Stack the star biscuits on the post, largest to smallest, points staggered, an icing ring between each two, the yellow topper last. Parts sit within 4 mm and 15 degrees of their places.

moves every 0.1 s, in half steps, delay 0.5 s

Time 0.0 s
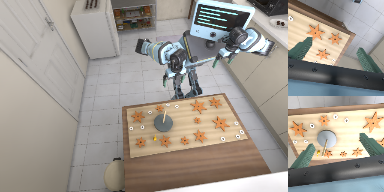C555 R538678395500600500595500530110e491645451 L624669428498600500595502532110e689652447

hold
L501500497501498502500
L508502486504488507500
L518506468508474516500e534514502
L531512448513458528500e553524502
L545518429520442535500e566536503
L561524410524428542500e579544509
L577528397526422545500e587550519
L596534393528416544500e586552524
L606540398528418541500e579552528
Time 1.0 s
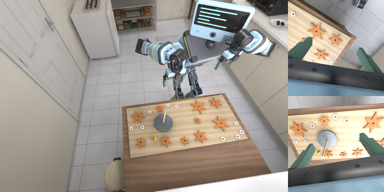C555 R538678395500600500595500530110e491645451 L628671421486599504586510549110e696655447

L610544408526424538500e571550531
L604542425522432531500e560546528
L588536445517448523500e547536530
L560524464510466515500
L530512484504484507500
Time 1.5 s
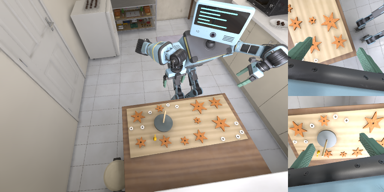C555 R538678395500600500595500530110e491645451 L648678397447585503530516594110e714665450

L508504495501494502500
hold
hold
L498498501
R500490500e499486503 L498488501e495502496
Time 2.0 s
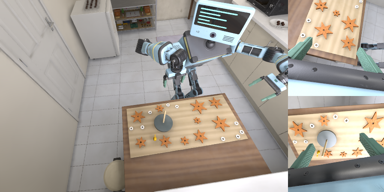C555 R538678395500600500595500530110e491645451 L671687381431571485479500598110e728676457

R499472503e501468506 L498470501e490498492
R499456503e504454510 L499456503e487488491
R500450500e505450508 L499450503e485480491
R500450500e507450507 L500448500e483474492
R500460500e504456507 L499460498e487474494
R501464497e502460503 L499466498e487476494
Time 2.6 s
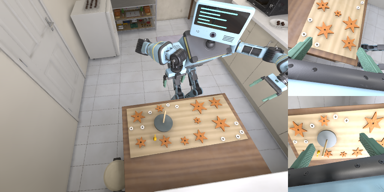C555 R538677395500600500595500530110e491644451 L671687381431571484478500598110e729677457

R501470497e501462502 L499472498e491480496
Re498474501 Le493492497
R502500499
L502502499
hold
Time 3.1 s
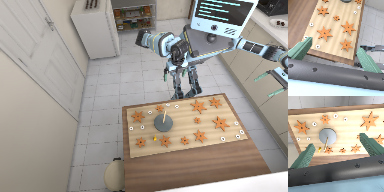C555 R538664395500600500595500530110e493631453 L671673381431571484478500598110e725671455

hold
hold
B500499500
B501496499
B502492498
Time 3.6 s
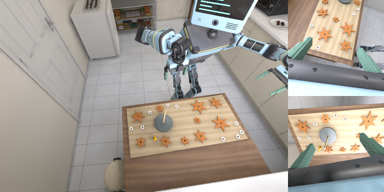C555 R538661395500600501595500530110e493625453 L671670380431571484478500597110e723669455

B502488497
B503485496
R497500499 B503482496
B504480495
B505477494
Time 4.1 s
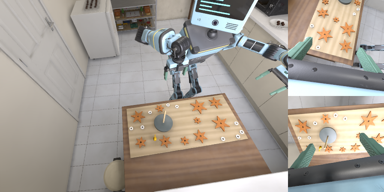C555 R538660395500600500595500530110e492625453 L671670380431571484478500598110e723669454

B505473494
B505471494
B506469493
B506467492
B506466491
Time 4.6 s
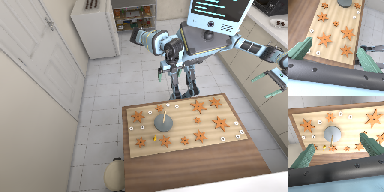C555 R528660391500600500596500529110e483625451 L661670375431571485479500598110e714669448

B507464491
B507463491
B507462491
B507462491
B507462491
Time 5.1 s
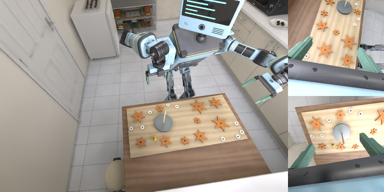C555 R510660386500600500597500526110e467625446 L642670366430571487482500598110e697669438

B507462491
B507463491
B507464491
B507465491
B507465492
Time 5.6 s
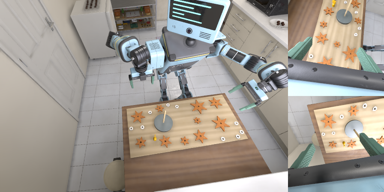C555 R487660379500600500597500523110e446625441 L618670355430571490485500599110e676669425

B506468493
B506470493
B505472493
B504475494
B504478494
